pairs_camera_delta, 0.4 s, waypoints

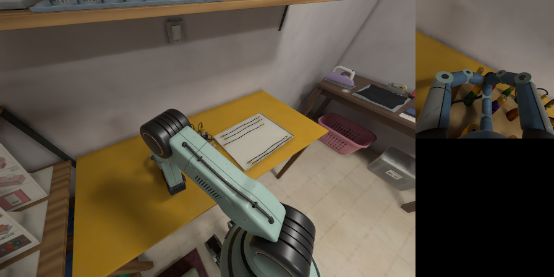R -265 49 775, -48 -64 59, 87 -37 31, 4, tips 0 -12 131, 8 6 132, -3 7 131. Base. Head -34 49. Camera 713, 0 -66 -75

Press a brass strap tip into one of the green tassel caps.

position x=+0 y=-1 z=-1 rotation rx=+0.0 ry=+0.1 rz=+0.0 grip=+24 thumb thumb_x=+0 thumb_y=-11 thumb_z=+2 index index_x=+12 index_y=+5 index_z=+1 middle middle_x=-15 middle_y=+5 middle_z=+1 | base forward=+0 left=+0 turn_left=+0.0 | head pan=+0.1 tilt=+0.0
